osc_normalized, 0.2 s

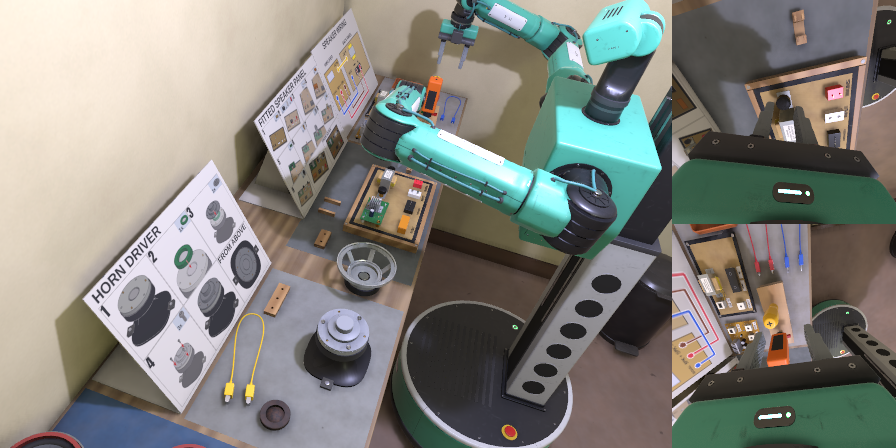R 404 -521 255, -1 0 -100, -100 -2 1, 58. L 476 -157 85, 0 0 -100, -91 41 0, 30. Base. Camera 371 1124 950, 14 -73 -67, -95 -29 12

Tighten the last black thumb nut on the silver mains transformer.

[0.000, 0.000, 0.000, 0.000, 0.000, 0.000, -0.05, -0.001, -0.003, 0.002, 0.000, -0.002, 0.692, 0.46, 0.000, 0.000, 0.000]
